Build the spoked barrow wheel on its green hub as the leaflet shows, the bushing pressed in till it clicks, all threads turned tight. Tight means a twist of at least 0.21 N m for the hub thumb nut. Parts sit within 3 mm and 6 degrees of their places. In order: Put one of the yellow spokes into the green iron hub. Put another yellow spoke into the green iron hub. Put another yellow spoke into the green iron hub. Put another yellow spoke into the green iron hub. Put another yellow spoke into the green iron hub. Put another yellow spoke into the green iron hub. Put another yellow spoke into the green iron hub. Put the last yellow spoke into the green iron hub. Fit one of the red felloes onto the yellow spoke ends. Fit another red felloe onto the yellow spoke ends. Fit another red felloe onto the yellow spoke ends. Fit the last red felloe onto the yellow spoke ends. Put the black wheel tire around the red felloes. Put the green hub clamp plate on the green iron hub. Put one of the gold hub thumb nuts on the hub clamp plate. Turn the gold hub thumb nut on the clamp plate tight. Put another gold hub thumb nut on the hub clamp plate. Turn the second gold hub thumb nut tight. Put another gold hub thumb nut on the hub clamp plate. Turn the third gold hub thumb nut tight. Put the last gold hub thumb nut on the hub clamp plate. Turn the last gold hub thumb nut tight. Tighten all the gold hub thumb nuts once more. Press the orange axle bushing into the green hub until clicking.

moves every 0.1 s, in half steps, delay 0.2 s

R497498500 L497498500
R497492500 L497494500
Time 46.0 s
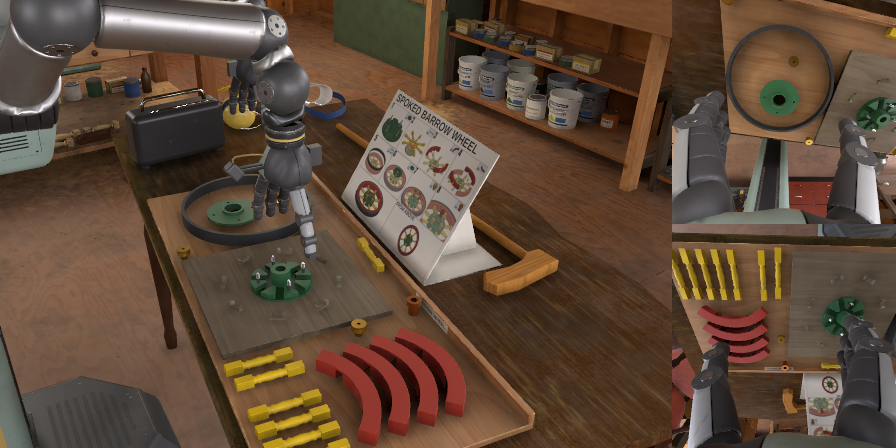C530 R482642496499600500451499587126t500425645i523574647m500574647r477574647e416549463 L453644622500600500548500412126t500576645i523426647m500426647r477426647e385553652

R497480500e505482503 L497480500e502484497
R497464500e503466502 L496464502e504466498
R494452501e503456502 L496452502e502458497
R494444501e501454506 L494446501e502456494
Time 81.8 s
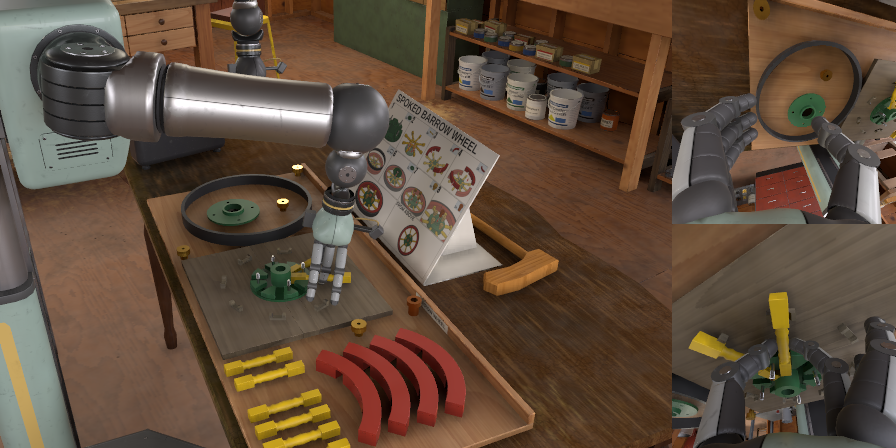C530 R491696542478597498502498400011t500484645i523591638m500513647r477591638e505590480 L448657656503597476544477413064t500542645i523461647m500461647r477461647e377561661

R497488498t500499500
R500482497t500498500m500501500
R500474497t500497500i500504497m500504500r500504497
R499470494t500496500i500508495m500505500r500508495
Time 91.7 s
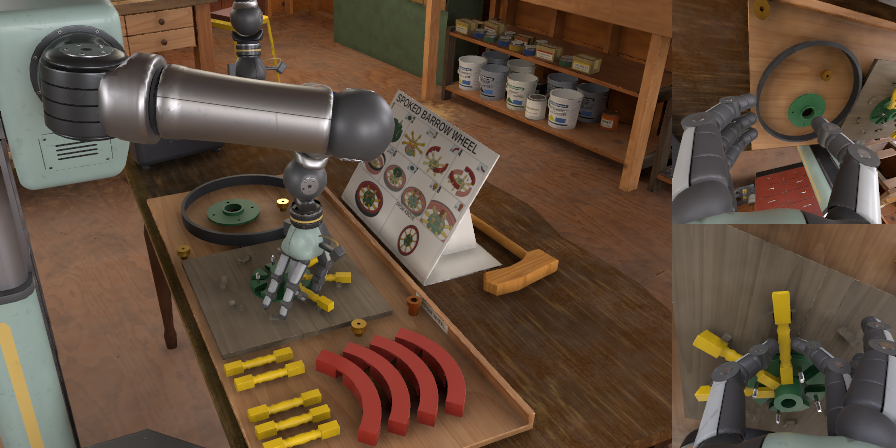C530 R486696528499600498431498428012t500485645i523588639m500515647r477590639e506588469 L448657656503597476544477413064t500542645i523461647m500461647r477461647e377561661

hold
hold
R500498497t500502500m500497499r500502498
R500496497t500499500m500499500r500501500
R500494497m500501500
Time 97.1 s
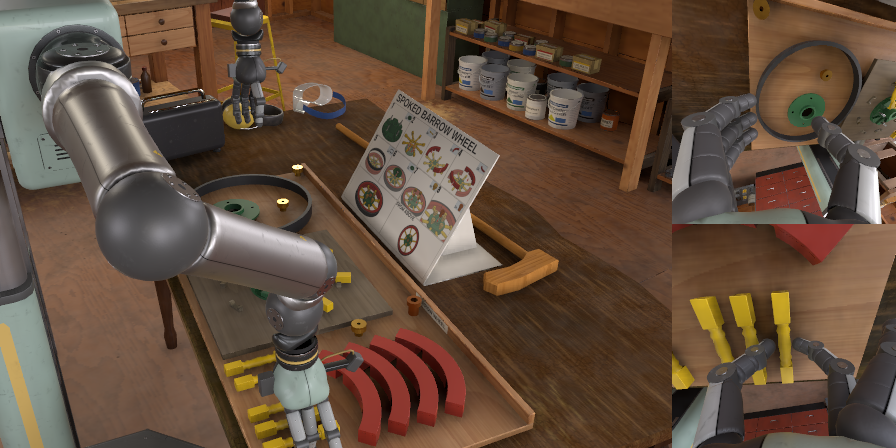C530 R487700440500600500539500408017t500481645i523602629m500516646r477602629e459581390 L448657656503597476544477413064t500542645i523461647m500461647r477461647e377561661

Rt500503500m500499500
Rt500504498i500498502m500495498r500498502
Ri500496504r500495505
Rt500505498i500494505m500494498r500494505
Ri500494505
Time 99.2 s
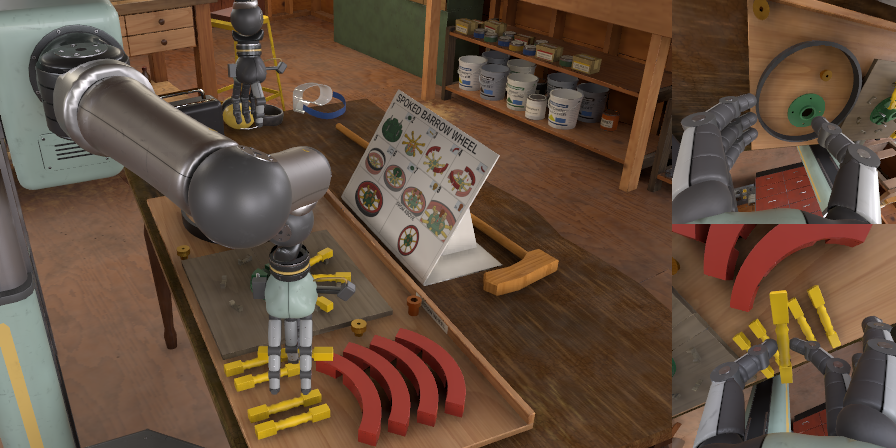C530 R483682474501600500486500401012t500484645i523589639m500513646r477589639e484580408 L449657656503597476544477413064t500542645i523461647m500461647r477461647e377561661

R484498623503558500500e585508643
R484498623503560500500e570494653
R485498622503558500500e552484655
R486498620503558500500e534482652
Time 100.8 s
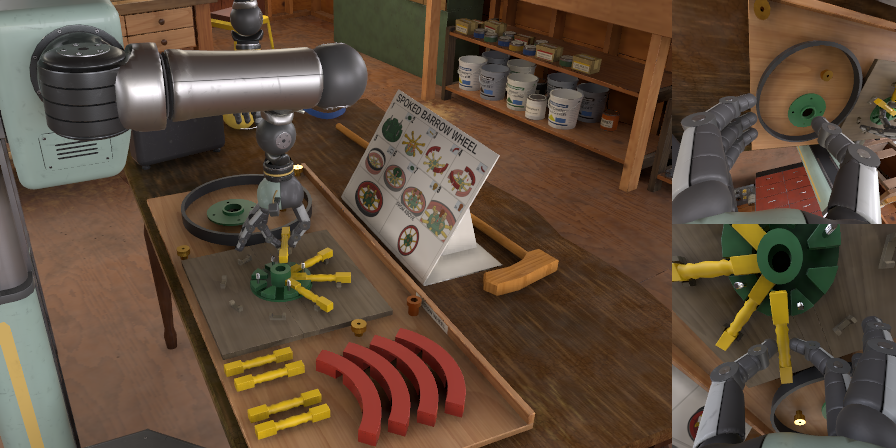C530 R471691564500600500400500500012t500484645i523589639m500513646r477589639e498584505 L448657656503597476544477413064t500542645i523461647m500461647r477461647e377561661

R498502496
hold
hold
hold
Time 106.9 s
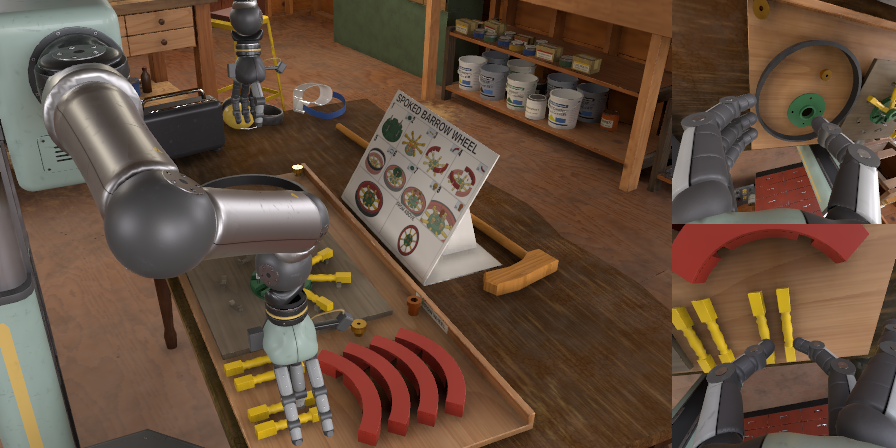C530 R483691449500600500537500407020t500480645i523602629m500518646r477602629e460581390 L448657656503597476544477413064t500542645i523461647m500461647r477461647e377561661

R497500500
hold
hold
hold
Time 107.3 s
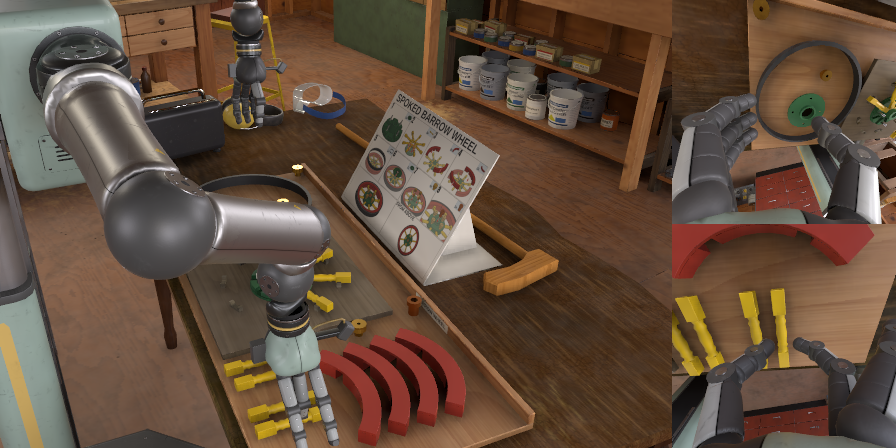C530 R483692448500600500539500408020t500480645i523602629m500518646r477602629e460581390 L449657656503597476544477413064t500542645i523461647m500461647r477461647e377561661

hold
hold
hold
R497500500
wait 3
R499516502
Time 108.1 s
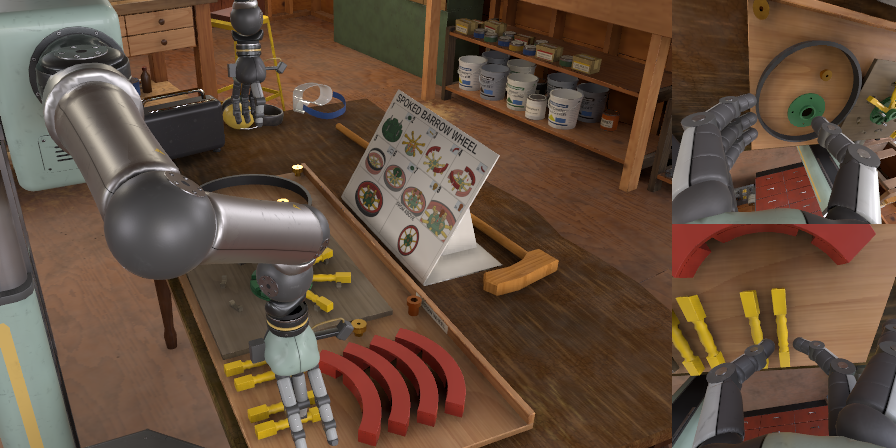C530 R483692449500600500539500408020t500480645i523602629m500518646r477602629e460581391 L448657656503597476544477413064t500542645i523461647m500461647r477461647e377561661

R498532503
R498536503
R499530502
R497518498
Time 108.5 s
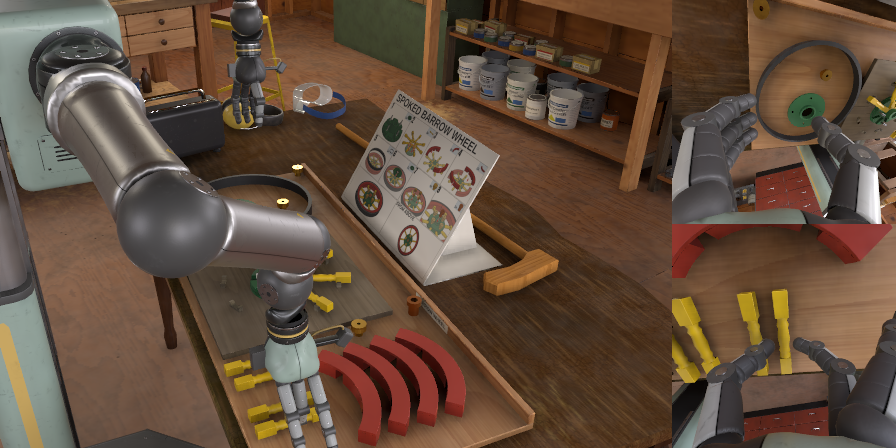C530 R483698449500600500539500408020t500480645i523602629m500518646r477602629e464582393 L448657656503597476544477413064t500542645i523461647m500461647r477461647e377561661

R497504498
hold
hold
Rt500501500m500499500
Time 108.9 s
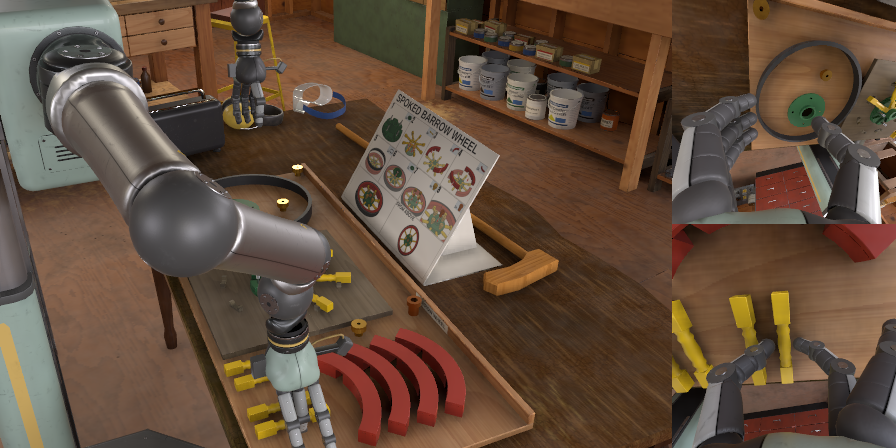C530 R483700449500600500539500408020t500480645i523602629m500518646r477602629e465582393 L448657656503597476544477413064t500542645i523461647m500461647r477461647e377561661

Rt500504500m500495500
hold
Rt500505500m500495500
Rt500505500m500496500
Rt500501499m500498499
Rt500503498i500496503m500494497r500496503
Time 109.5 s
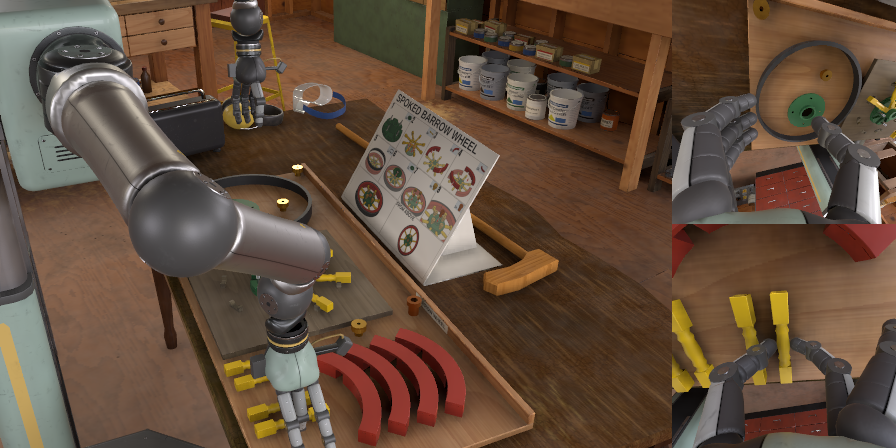C530 R483700449500600500539500408013t500483645i523602629m500514647r477602629e465582393 L448657656503597476544477413064t500542645i523461647m500461647r477461647e377561661

Ri500494505r500495504
Rt500504499i500494505m500494498r500494505
Ri500495504
R500496500i500494504r500495504
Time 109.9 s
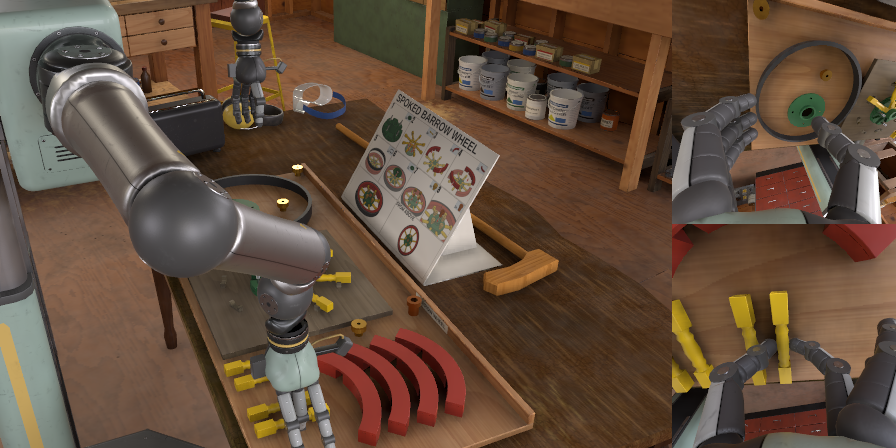C530 R483700449500600500539500408012t500483644i523598633m500513646r477598632e465582393 L448657656503597476544477413064t500542645i523461647m500461647r477461647e377561661

R500494500i500494504r500495504
R498488499t500504499i500495504r500494504
R498476499r500495504
R496460502500502500500
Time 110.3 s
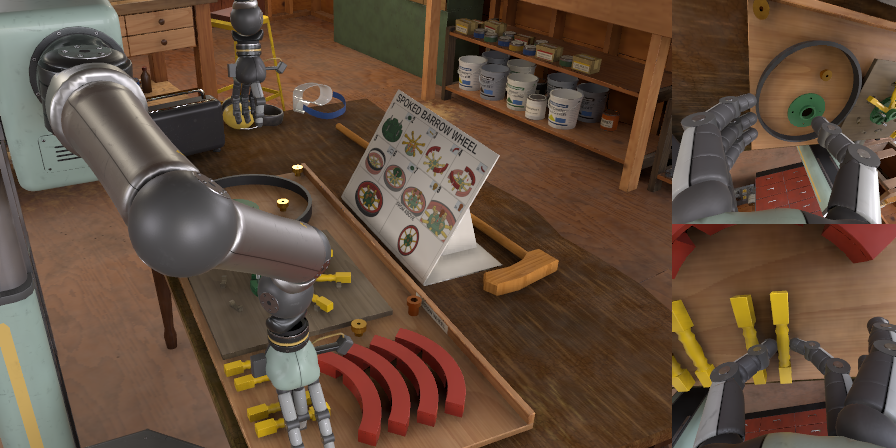C530 R483699449500600500539500408012t500484645i523592637m500513646r477593637e464582393 L449657656503597476544477413064t500542645i523461647m500461647r477461647e377561661

R493442517500506500500
R489430536500512500500
R484440564498520499500r500501499
R478458590498528499500
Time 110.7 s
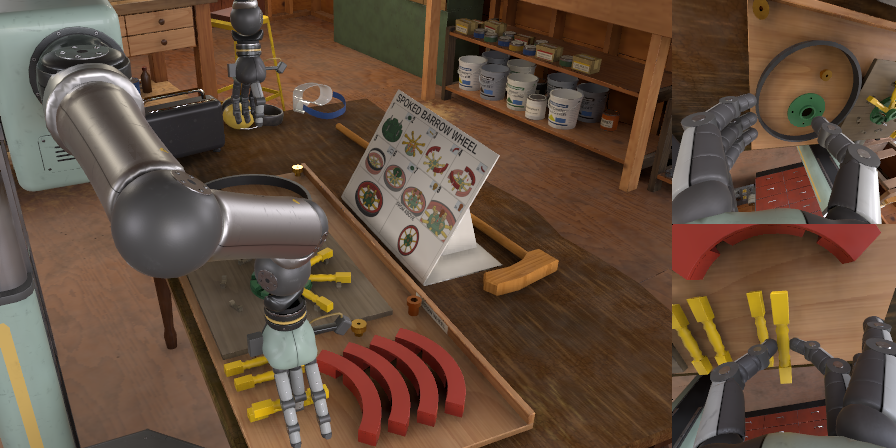C530 R482687453500600500535500406012t500484645i523590639m500513646r477590639e462581392 L448657656503597476544477413064t500542645i523461647m500461647r477461647e377561661

R475480607500534500500
R472494620503538500500r500499500
R469500620501540498500
R466498621501540498500
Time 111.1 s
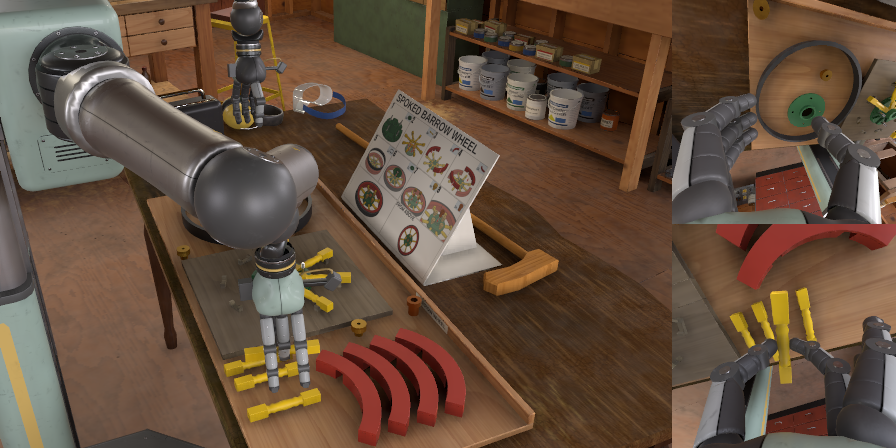C530 R477682476500600500511500401012t500484645i523590639m500513646r477590639e485581410 L449657656503597476544477413064t500542645i523461647m500461647r477461647e377561661

R466498623502540501500e590494674
R469500623502540501500e567488675
R470498621503540500500e544478673
R467500619503538500500e524482664
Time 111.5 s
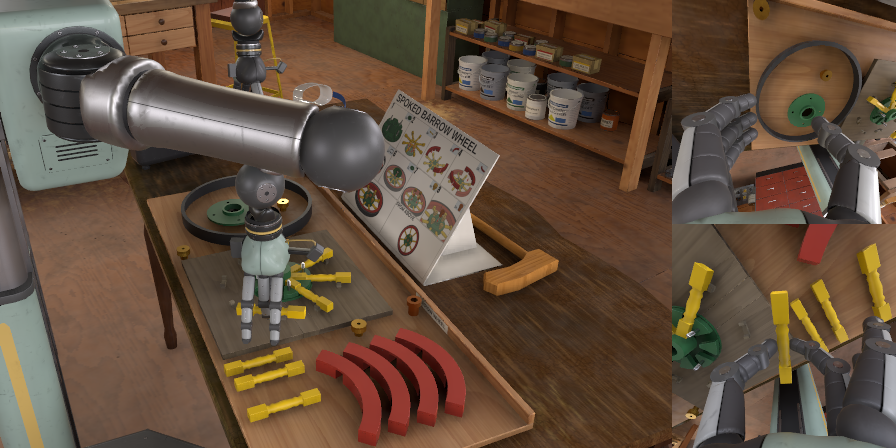C530 R469682503500600499482499402012t500484645i523590639m500513646r477589639e504582447 L449657656503597476544477413064t500542645i523461647m500461647r477461647e377561661

R469498620503538500500e503488654
R470498621503540500500e489482647 Le507494500
R469502620503540500500e477494636
R469502616503538500500e471512614
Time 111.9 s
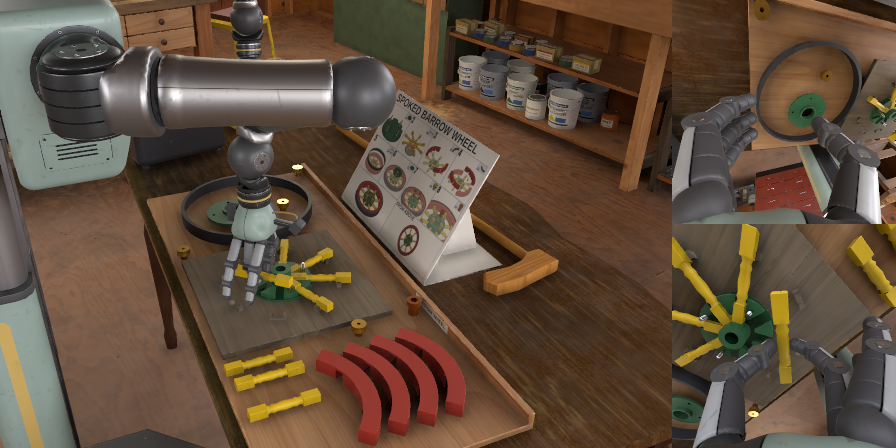C530 R462682530500600500454500411012t500484645i523590639m500513646r477589639e506578482 L448657656503597476544477413064t500542645i523461647m500461647r477461647e377561661

R471514602503532500500e470522594
R478528583503526500500
R486534554502518501500
R494532530500510500500
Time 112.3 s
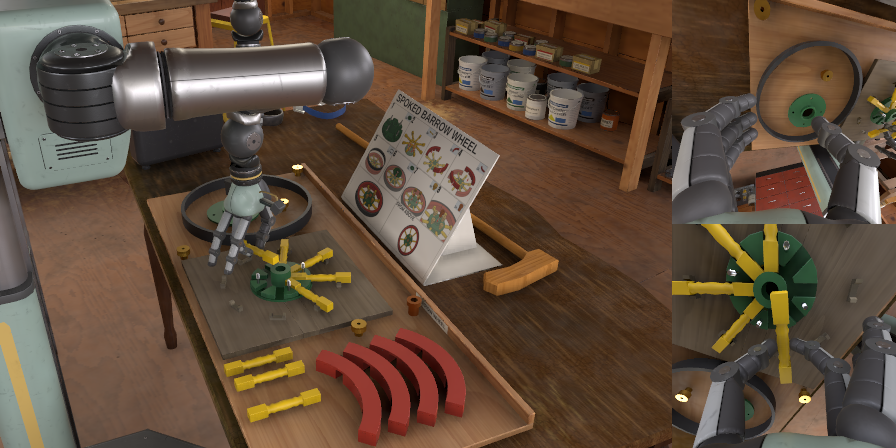C530 R456686553500600500433500425012t500484645i523590639m500513646r477589639e499582504 L448658656503597476544477413064t500542645i523461647m500461647r477461647e377562661

R497526508501504498500
R497514500
R500508497
hold
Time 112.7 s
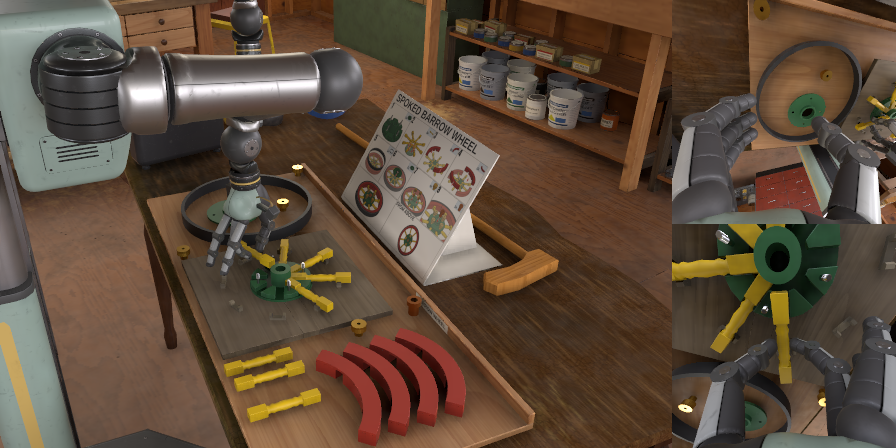C530 R455692557500600500430500429012t500484645i523590639m500513646r477589639e497586508 L448657656503597476544477413064t500542645i523461647m500461647r477461647e377562661

hold
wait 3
R499498494
hold
hold
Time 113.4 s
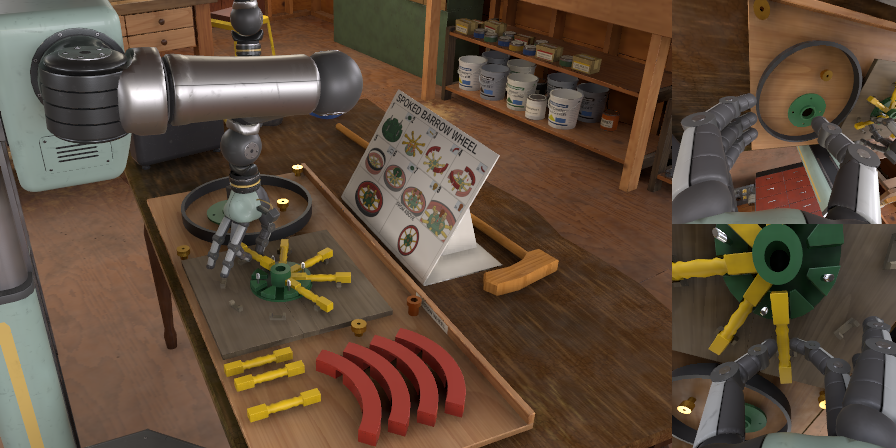C530 R455692557500600500430500429012t500484645i523590639m500513646r477589639e497587507 L448657656503597476544477413064t500542645i523461647m500461647r477461647e377562661

hold
R502502494499500502500
R501506491499498502500
R501506491499498502500
R499504494
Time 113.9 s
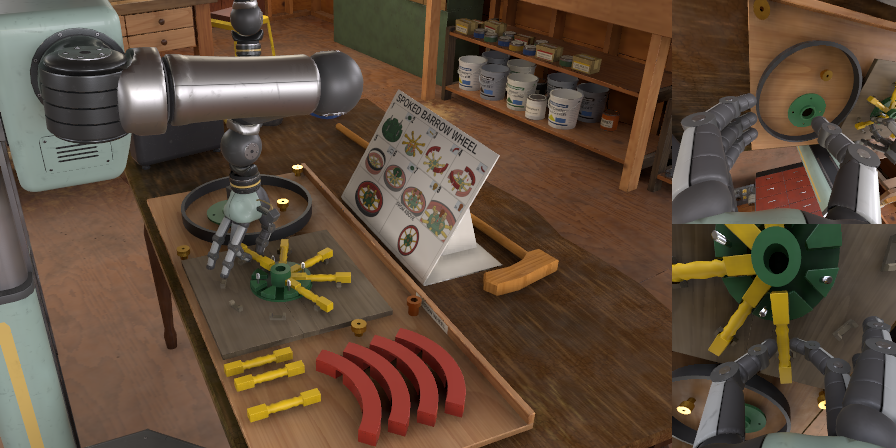C530 R456693556500600499430499429012t500484645i523590639m500513646r477589639e497587507 L448657656503597476544477413064t500542645i523461647m500461647r477461647e377562661

R500504497
R500506500
R500506497
R496504495
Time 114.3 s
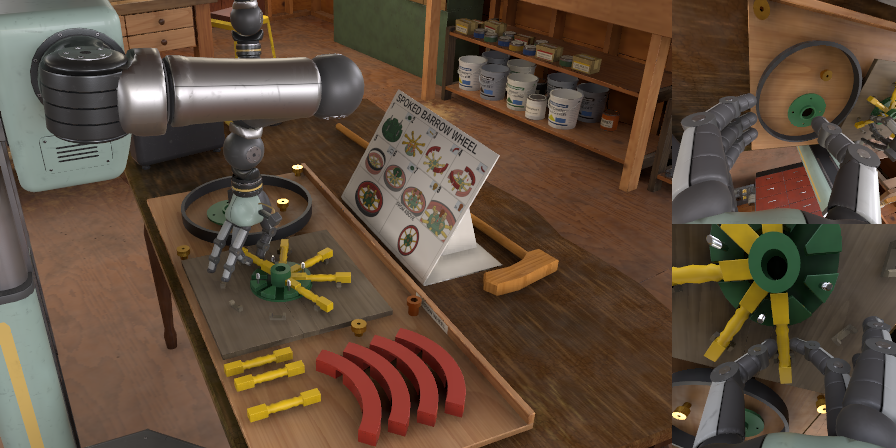C530 R456694556499600499431499428012t500484645i523590639m500513646r477589639e497588507 L448657656503597476544477413064t500542645i523461647m500461647r477461647e377562661

R498506496
R500508497
R501506496
hold
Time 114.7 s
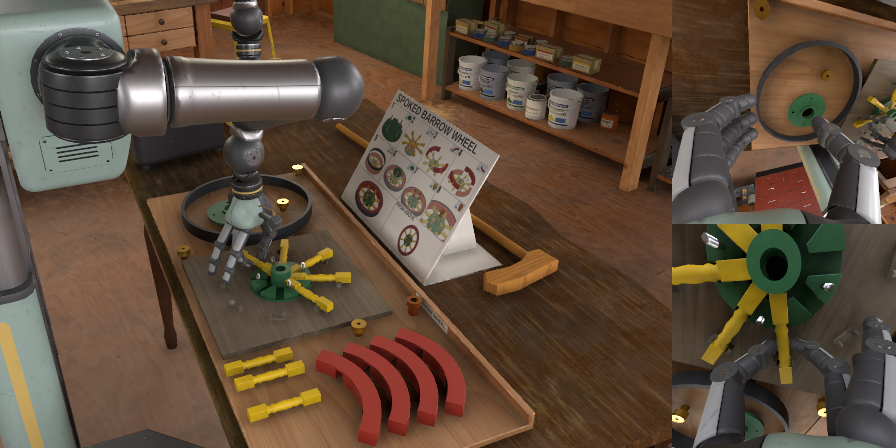C530 R456696556499600499431499428012t500484645i523590639m500513646r477589639e497589506 L448657656503597476544477413064t500542645i523461647m500461647r477461647e377562661

R501498496
R501498496
hold
hold
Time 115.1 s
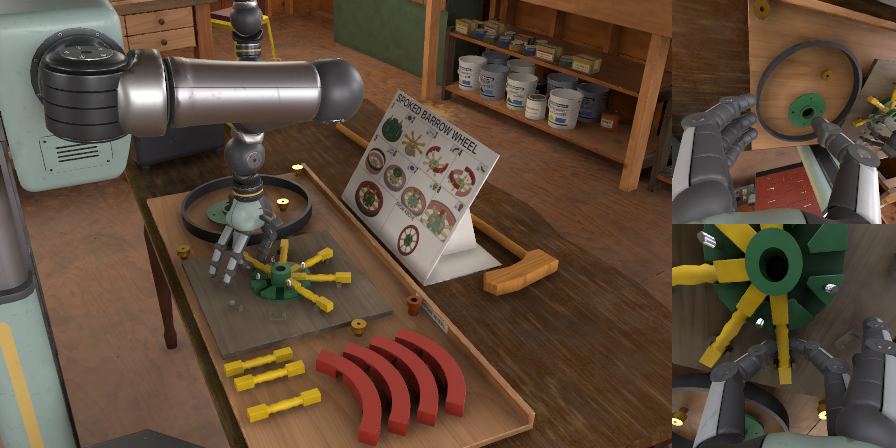C530 R456696555499600499431499428012t500483645i523590639m500513646r477589639e497589506 L448657656503597476544477413064t500542645i523461647m500461647r477461647e377562661

Rt500502499m500498499
R500496497t500499500m500501500
R500494497
R500492497t500499500m500501500
R500488497t500499500m500501500
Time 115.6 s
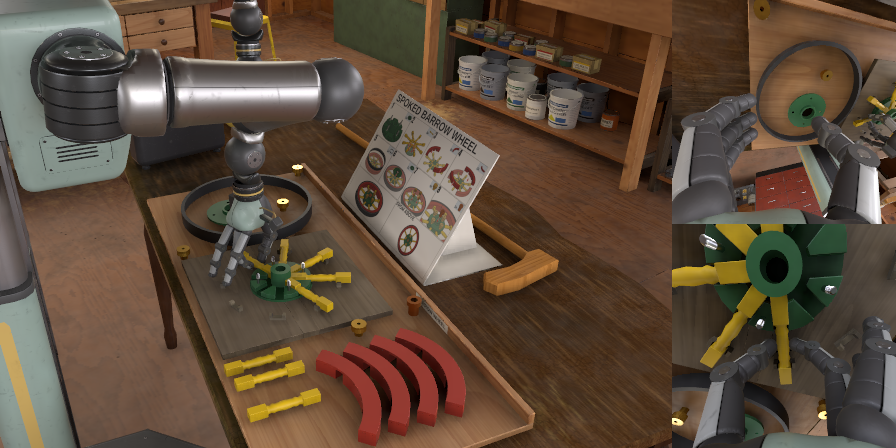C530 R456696555499600499431499428014t500483645i523590639m500514646r477589639e498589506 L448657656503597476544477413064t500542645i523461647m500461647r477461647e377562661

R498482499t500498500i500502498m500503500r500502499
R497474498t500498500i500507495m500504500r500508495
R499470494t500498500i500510493r500510493
R503472482498496499500i500509493r500509493
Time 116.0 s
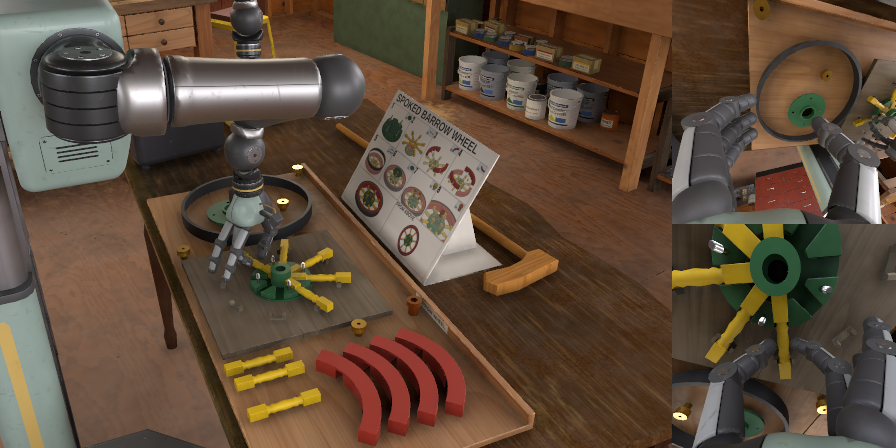C530 R456692555499600499431499428017t500481645i523592638m500516646r477592638e498586506 L448657656503597476544477413064t500542645i523461647m500461647r477461647e377562661

R505478465500488500500i500506495r500507495
R514480436499478502500i500503497m500501500
R520482406499470502500r500503498
R525488383499462504500i500504496
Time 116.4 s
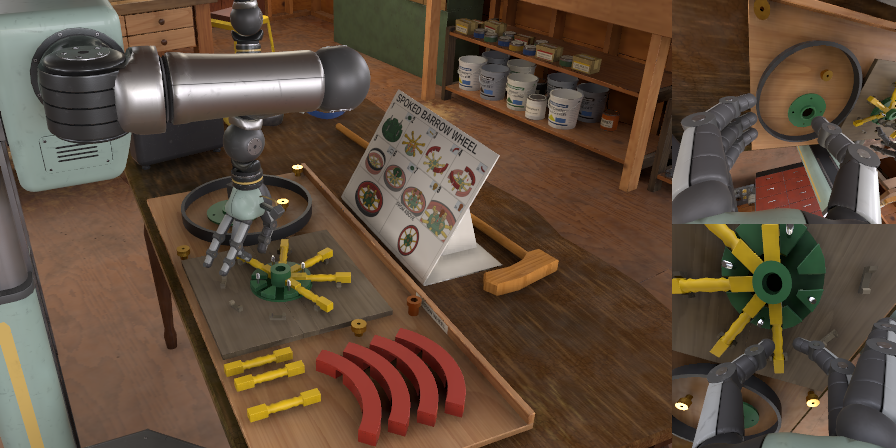C530 R458687548499600498437498422020t500480645i523599632m500518646r477601630e501582499 L448657656503597476544477413064t500542645i523461647m500461647r477461647e377562661

R528494370499456504500e526476376
R528498368498456503500e515478371 Le504506501
R525498371498456503500e504482363 Le504502501
R527498372499456504500r500501499e492486349
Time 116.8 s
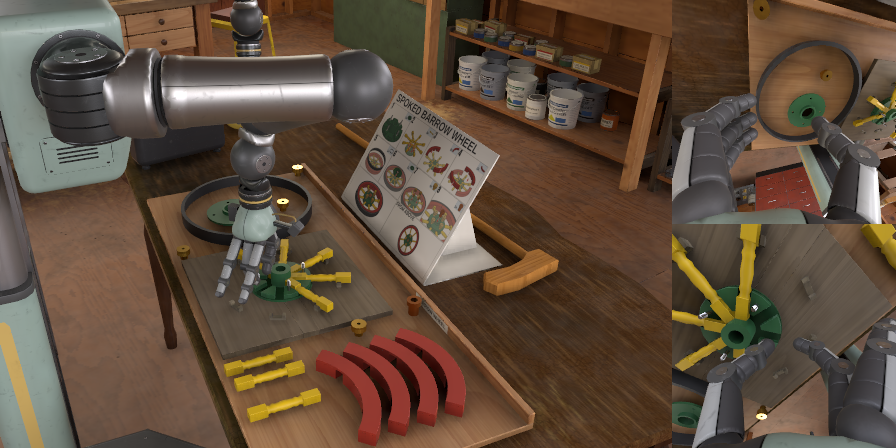C530 R464685521498600498464498407021t500480645i523599632m500518646r477602630e507577473 L448657656503597476544477413064t500542645i523461647m500461647r477461647e376563661

R527500369499456504500e474486339
R529498366499454504500
R529498369499454504500
R528500368500454503500
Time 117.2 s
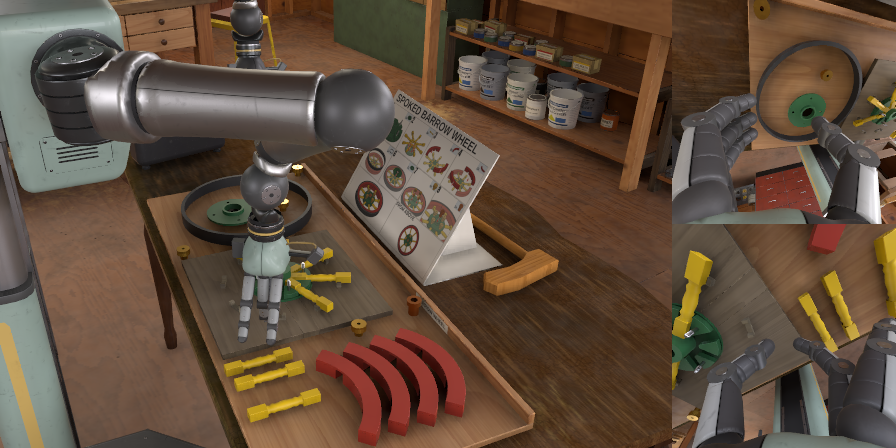C530 R471685493495600498497498400021t500480645i523599632m500518646r477601630e502574438 L448657656503597476544477413064t500542645i523461647m500461647r477461647e376563661

R526504374500456503500
R522516390500462503500
R518528412500468503500e416534421 Le507500500
R512534442499478502500e448530456
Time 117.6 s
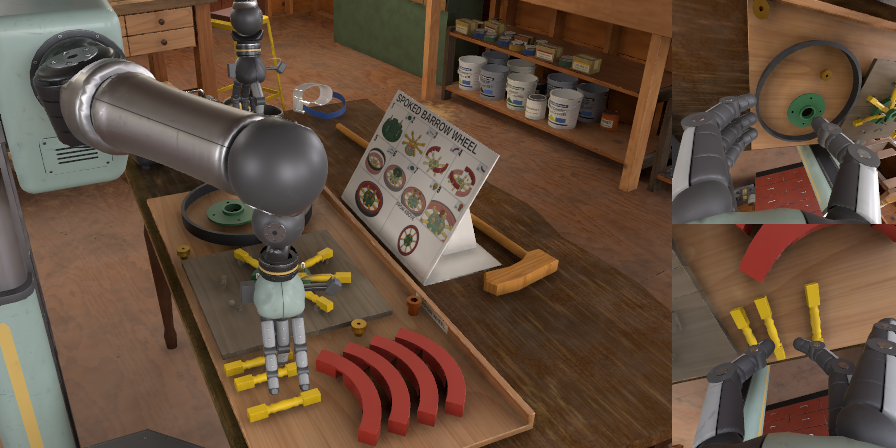C530 R477687466494600498528500404021t500480645i523599632m500518646r477601630e480577405 L448657656503597476544477413064t500542645i523461647m500461647r477461647e376563661

R505532469497488500500e484520488
R504522488e500512500
R501508498e502508501
R497500500
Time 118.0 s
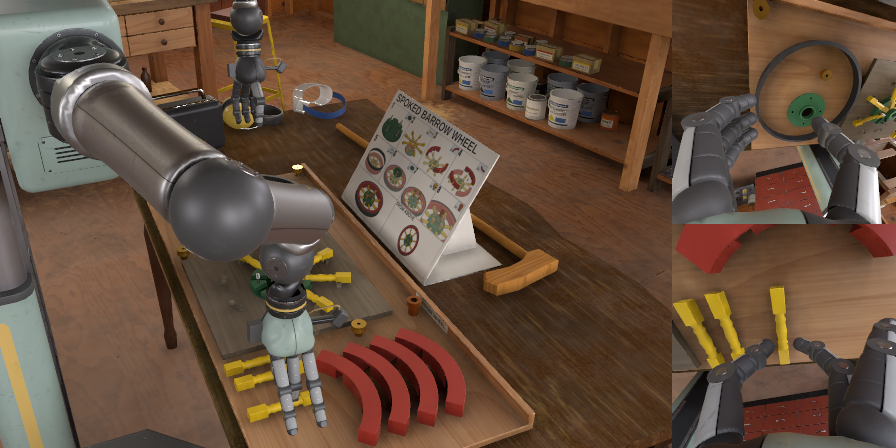C530 R480693457493600497539500408021t500480645i523599632m500518646r477601630e473582399 L449657656503597476544477413064t500542645i523461647m500461647r477461647e377563662

hold
hold
hold
R500500500
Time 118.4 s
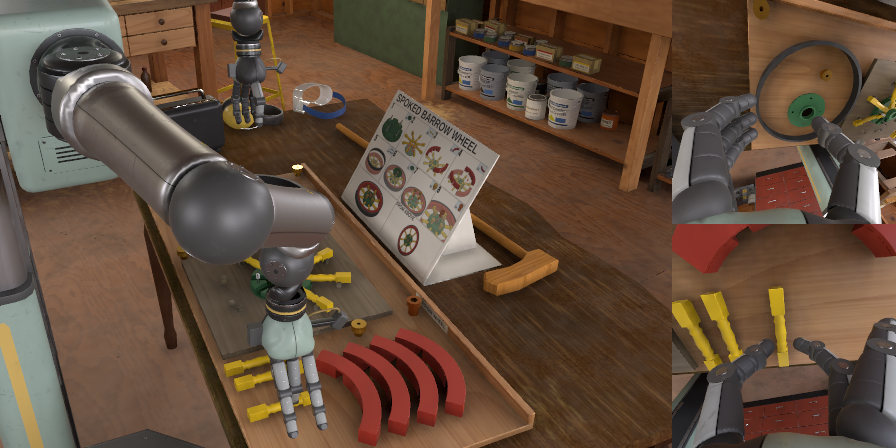C530 R479694457494600497539499408021t500480645i523599632m500518646r477601630e473582399 L448657656503597476544477413064t500542645i523461647m500461647r477461647e377563662

hold
R499506502
R498520503503500500500
R498528503
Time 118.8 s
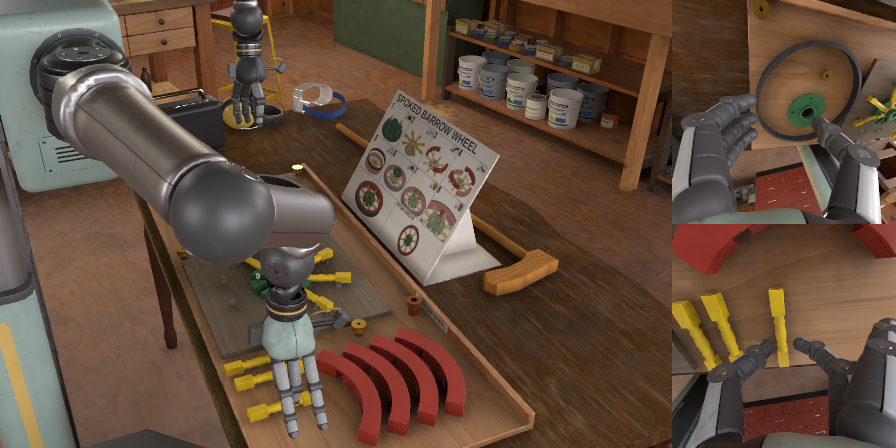C530 R480694458494600497539499408021t500480645i523599632m500518646r477601630e473583399 L448657656503597476544477413064t500542645i523461647m500461647r477461647e377563662

R496530502
R497522500
R498510499
hold
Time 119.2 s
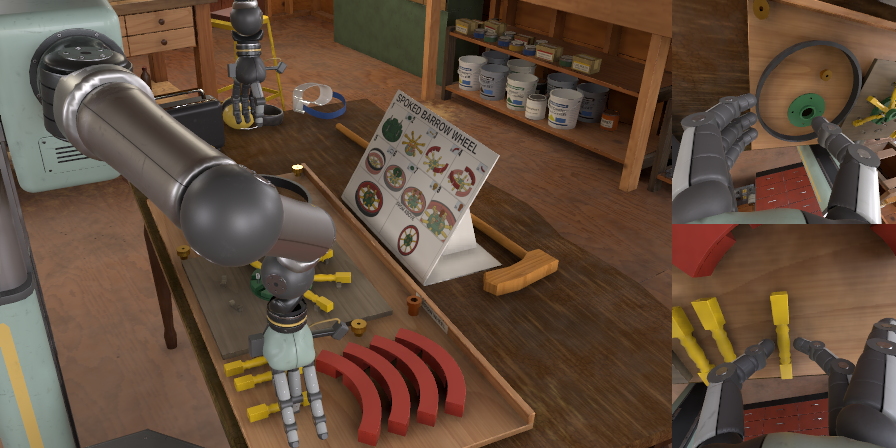C530 R479700458494600498539500408021t500480645i523599632m500518646r477601630e475584401 L449657656503597476544477413064t500542645i523461647m500461647r477461647e377563662

hold
Rt500503500i500503497m500497500
Rt500505500m500495500
hold
R500500497t500505500m500495500
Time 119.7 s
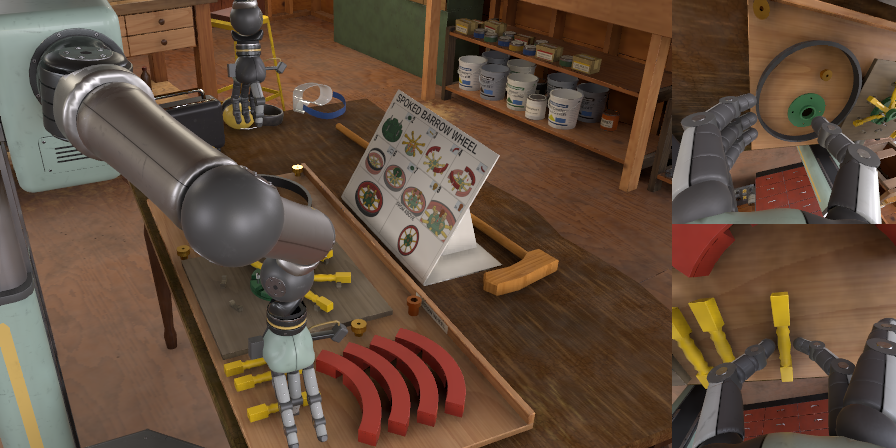C530 R479700458494600498539501408019t500481645i523599632m500517646r477601630e475584401 L448657656503597476544477413064t500542645i523461647m500461647r477461647e377563662

Rt500502499m500499499
Rt500505498i500502498m500494498r500499500
Ri500500499r500497502
Ri500499501r500496503
